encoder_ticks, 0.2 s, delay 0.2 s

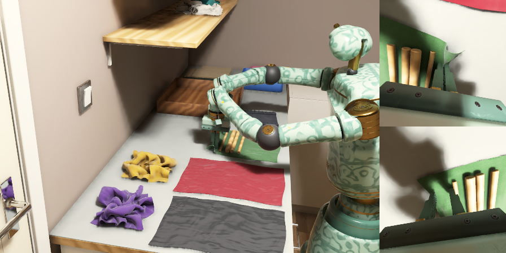R joints 104 14 -89 67 123 -109 1, 621 -77 20, 0 0 -100, -100 5 0, 29. L joints 87 8 -60 65 110 -134 5, 625 68 13, 1 1 -100, 100 -5 1, 2. Torso joints 194. Base. Camera 466 1579 740, 16 -91 -39, -98 -19 3
3227,2208,1030,2813,3448,810,2061,29,3040,2136,1370,2784,3297,526,2101,2,194,0,0,2048

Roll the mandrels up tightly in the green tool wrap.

3225,2197,1034,2784,3447,808,2047,48,3037,2136,1369,2782,3295,527,2099,3,194,0,0,2048
